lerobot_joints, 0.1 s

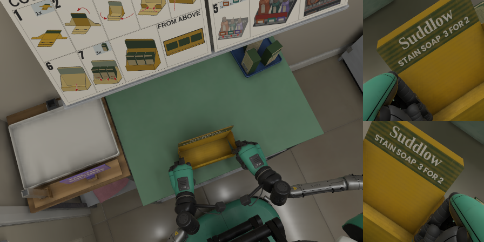R joints 27 49 -68 133 -24 -71 85, 414 -75 59, 44 12 -89, 90 -1 44, 0, tips 21 44 81, 18 47 124, 6 43 74, -10 40 66, -23 39 59. L joints 24 58 -58 131 -12 -49 77, 437 96 59, 39 -22 -89, -88 18 -43, 0, tips 21 -44 80, 17 -47 124, 6 -44 74, -10 -40 66, -23 -39 60. Torso joints 270. Base. Camera 327 168 1134, 24 -11 -97, -42 -91 0
{"right_j1.pos": 26.6, "right_j2.pos": 48.7, "right_j3.pos": -67.7, "right_j4.pos": 132.7, "right_j5.pos": -24.4, "right_j6.pos": -71.3, "right_j7.pos": 84.7, "right_grip.pos": 0, "right_thumb_x.pos": 21.4, "right_thumb_y.pos": 44.2, "right_thumb_z.pos": 80.7, "right_index_x.pos": 17.6, "right_index_y.pos": 46.7, "right_index_z.pos": 124.2, "right_middle_x.pos": 6.0, "right_middle_y.pos": 43.5, "right_middle_z.pos": 74.5, "right_ring_x.pos": -10.1, "right_ring_y.pos": 40.1, "right_ring_z.pos": 66.2, "right_little_x.pos": -22.6, "right_little_y.pos": 39.1, "right_little_z.pos": 59.4, "left_j1.pos": 23.7, "left_j2.pos": 57.7, "left_j3.pos": -57.6, "left_j4.pos": 130.7, "left_j5.pos": -12.2, "left_j6.pos": -48.8, "left_j7.pos": 77.0, "left_grip.pos": 0, "left_thumb_x.pos": 21.0, "left_thumb_y.pos": -43.8, "left_thumb_z.pos": 80.3, "left_index_x.pos": 17.5, "left_index_y.pos": -46.6, "left_index_z.pos": 124.1, "left_middle_x.pos": 6.2, "left_middle_y.pos": -43.8, "left_middle_z.pos": 74.3, "left_ring_x.pos": -10.1, "left_ring_y.pos": -39.9, "left_ring_z.pos": 66.5, "left_little_x.pos": -22.7, "left_little_y.pos": -38.7, "left_little_z.pos": 59.8, "t1.pos": 270.1, "forward.pos": 0.0, "left.pos": 0.0, "turn_left.pos": 0.0}

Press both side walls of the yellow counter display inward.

{"right_j1.pos": 24.7, "right_j2.pos": 48.8, "right_j3.pos": -67.7, "right_j4.pos": 131.7, "right_j5.pos": -29.0, "right_j6.pos": -70.0, "right_j7.pos": 89.1, "right_grip.pos": 0, "right_thumb_x.pos": 21.4, "right_thumb_y.pos": 44.4, "right_thumb_z.pos": 80.8, "right_index_x.pos": 17.4, "right_index_y.pos": 47.6, "right_index_z.pos": 125.0, "right_middle_x.pos": 6.1, "right_middle_y.pos": 43.4, "right_middle_z.pos": 74.5, "right_ring_x.pos": -10.0, "right_ring_y.pos": 39.9, "right_ring_z.pos": 66.7, "right_little_x.pos": -22.6, "right_little_y.pos": 39.1, "right_little_z.pos": 59.3, "left_j1.pos": 20.4, "left_j2.pos": 56.8, "left_j3.pos": -56.2, "left_j4.pos": 130.0, "left_j5.pos": -18.0, "left_j6.pos": -47.9, "left_j7.pos": 82.0, "left_grip.pos": 0, "left_thumb_x.pos": 21.2, "left_thumb_y.pos": -44.1, "left_thumb_z.pos": 80.6, "left_index_x.pos": 17.3, "left_index_y.pos": -47.8, "left_index_z.pos": 124.4, "left_middle_x.pos": 6.2, "left_middle_y.pos": -43.5, "left_middle_z.pos": 74.4, "left_ring_x.pos": -10.1, "left_ring_y.pos": -39.9, "left_ring_z.pos": 66.4, "left_little_x.pos": -23.1, "left_little_y.pos": -37.9, "left_little_z.pos": 60.3, "t1.pos": 270.1, "forward.pos": 0.0, "left.pos": 0.0, "turn_left.pos": 0.0}
